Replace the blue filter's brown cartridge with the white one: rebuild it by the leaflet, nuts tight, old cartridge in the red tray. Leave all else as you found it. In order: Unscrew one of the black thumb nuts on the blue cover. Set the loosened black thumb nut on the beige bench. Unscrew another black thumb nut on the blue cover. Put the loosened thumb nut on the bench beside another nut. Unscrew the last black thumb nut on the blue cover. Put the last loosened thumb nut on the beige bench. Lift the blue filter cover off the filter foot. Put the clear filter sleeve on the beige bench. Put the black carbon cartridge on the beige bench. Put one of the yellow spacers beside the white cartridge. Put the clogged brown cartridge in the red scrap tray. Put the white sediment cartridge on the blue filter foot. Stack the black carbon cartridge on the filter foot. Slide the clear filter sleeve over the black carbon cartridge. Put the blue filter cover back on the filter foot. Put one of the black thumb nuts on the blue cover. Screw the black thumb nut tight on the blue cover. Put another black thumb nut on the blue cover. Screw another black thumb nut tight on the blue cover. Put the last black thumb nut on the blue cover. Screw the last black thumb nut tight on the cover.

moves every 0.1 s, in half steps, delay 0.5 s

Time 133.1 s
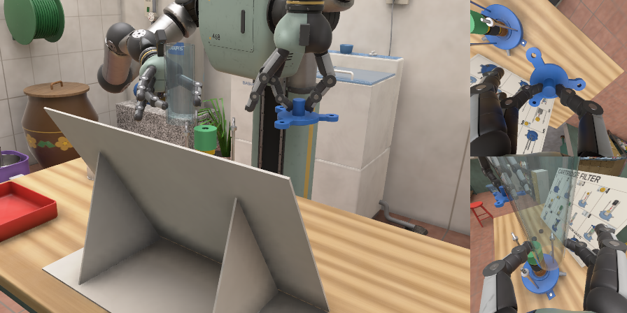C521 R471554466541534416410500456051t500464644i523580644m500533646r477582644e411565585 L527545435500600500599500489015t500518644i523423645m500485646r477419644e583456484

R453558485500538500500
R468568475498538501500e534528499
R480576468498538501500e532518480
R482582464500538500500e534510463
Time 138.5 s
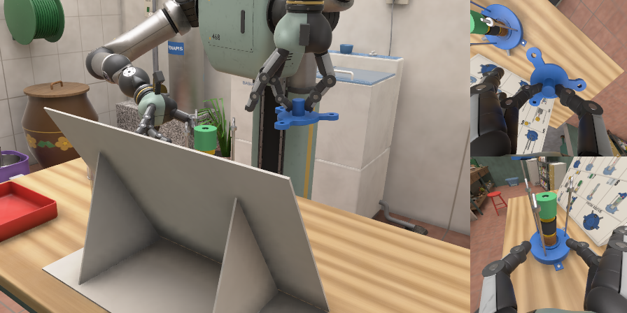C521 R472577482558535426421500438058t500462645i523601631m500537647r477601631e397558603 L527545435500600500599500489015t500517644i523423645m500485646r477419644e583456484

R524506473
R533510461
R540510453e529508445
R541508450e531504444
R536502457e528502452
R528500468t500502500i500502498m500498500r500502498e524502464
R517498481t500505500m500495500e514500476 Lm500529485
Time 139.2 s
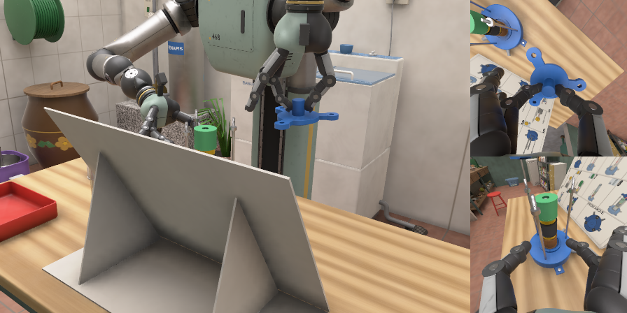C521 R475578479558535426421500438058t500462645i523601631m500537647r477601631e399559600 L527545435500600500599500489015t500517644i523423645m500485646r477419644e583456484

R509498491t500509500m500491500e508500486
Rt500504500m500499500r500502498e503500494
Rt500507499i500501499m500490498r500501499
Rt500501500i500503498m500498500r500502498
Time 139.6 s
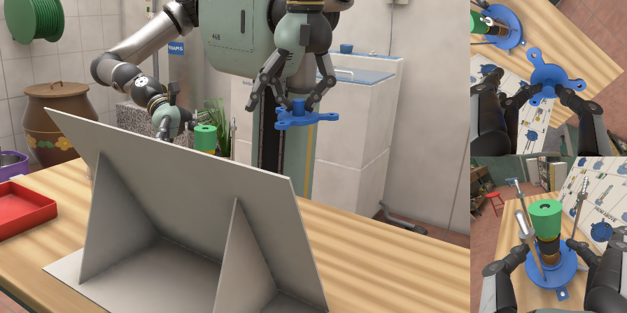C521 R483580468558535426421500438058t500462645i523601631m500537647r477601631e405560588 L527545435500600500599500489015t500517644i523423645m500485646r477419644e583456484

Rt500504500m500495500
Rt500506499i500502498m500492499r500502498
R501496502t500515496i500497502m500478493r500499500
R501490502t500523492i500494505m500467486r500496503
